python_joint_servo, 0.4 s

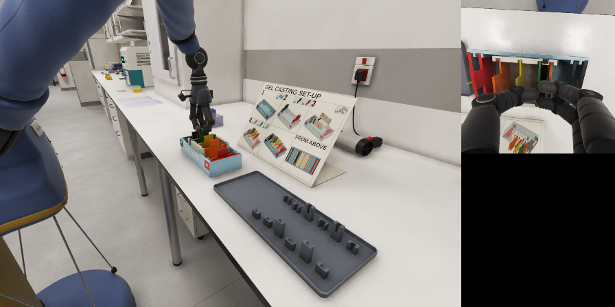R joints -40 142 49 121 -68 28 81, 644 -247 110, 1 -5 -100, 12 99 -5, 0, tips 0 -11 159, 15 9 160, -15 9 160. Torso joints 554. Base. Camera 199 -951 397, 58 70 -42, 77 -64 -1
arm.servo_j([-0.691, 2.483, 0.851, 2.119, -1.186, 0.480, 1.422])
arm.gripper.move(0.000)
arm.move_thumb(0.000, -0.011, 0.159)
arm.move_index(0.015, 0.009, 0.160)
arm.move_middle(-0.015, 0.009, 0.160)
torso.move(0.554)
base.move(0.000, 0.000, 0.000)

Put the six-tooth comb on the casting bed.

arm.servo_j([-0.696, 2.483, 0.849, 2.122, -1.181, 0.472, 1.425])
arm.move_thumb(0.000, -0.005, 0.155)
arm.move_index(0.015, 0.003, 0.157)
arm.move_middle(-0.015, 0.004, 0.157)
